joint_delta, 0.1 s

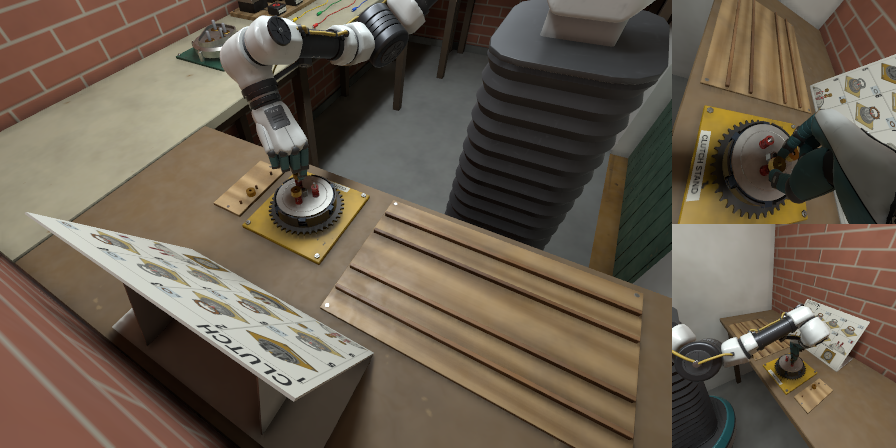R joints 35 34 74 64 -97 -64, 518 -385 100, 0 0 -100, 45 89 0, 7, tips 16 31 124, 15 61 125, 7 45 63, -10 44 56, -22 42 51. Torso joints 424. Base. Camera 917 -18 558, -53 -38 -76, -52 85 -6

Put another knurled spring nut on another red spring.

R499497492497505494493t501509497i501491497m500500500r500500500l500500500 B500500500
